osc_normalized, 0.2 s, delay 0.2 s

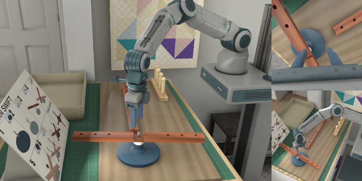R 603 366 929, -1 0 -100, -48 -88 0, 60. Base. Camera 735 1203 1418, -14 -91 -40, -99 14 1

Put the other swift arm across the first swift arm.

[-0.011, -0.240, -0.015, 0.003, -0.002, -0.218, -0.09, 0.000, 0.000, 0.000]
